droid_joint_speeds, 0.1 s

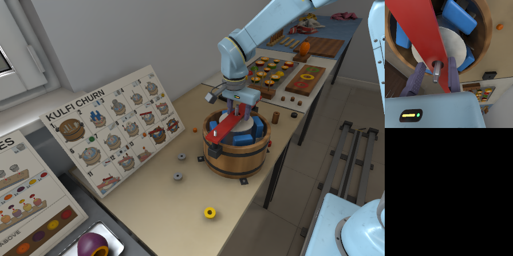R joints 8 22 -6 109 -12 57 58, 507 -105 189, 0 1 -100, 100 0 0, 48. Torso joints 472. Base. Camera 243 393 564, 52 -59 -62, -78 -62 -6

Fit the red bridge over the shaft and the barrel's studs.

[-0.01, -0.05, -0.01, -0.08, -0.06, 0.16, -0.03, 0.25, 0.000, 0.000, 0.000, 0.00]
